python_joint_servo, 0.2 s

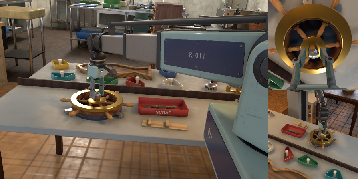R joints 55 82 163 163 0 -81 158, 501 -634 73, 0 0 -100, 53 85 0, 41. Torso joints 666. Base. Camera 288 393 500, 5 -93 -36, -100 -7 7
arm.servo_j([0.952, 1.423, 0.163, 0.163, 0.000, -1.421, 2.753])
arm.gripper.move(0.041)
torso.move(0.666)
base.move(0.000, 0.000, 0.000)

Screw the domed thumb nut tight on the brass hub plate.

arm.servo_j([0.953, 1.423, 0.163, 0.163, 0.000, -1.421, 2.204])
